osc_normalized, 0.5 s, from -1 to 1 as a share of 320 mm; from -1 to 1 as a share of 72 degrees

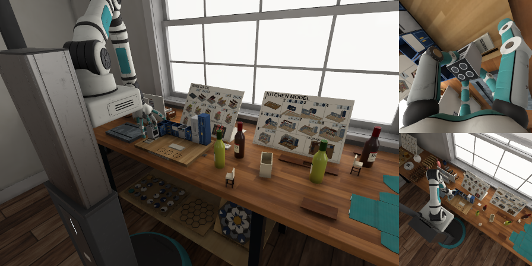R 430 197 99, 24 -11 -96, 0 99 -11, 49, tips 0 -33 147, 89 -29 145, 20 26 146, -19 26 147, -89 -29 145. Base. Camera -319 -726 614, 71 54 -45, 58 -81 -6

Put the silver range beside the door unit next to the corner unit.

[0.003, -0.005, -0.002, 0.000, 0.000, 0.000, 0.57, 0.000, 0.000, 0.000, 0.000, 0.000, 0.000, 0.000, 0.000, 0.000, 0.000, 0.000, 0.000, 0.000, 0.000, 0.000, 0.000, 0.000, 0.000]
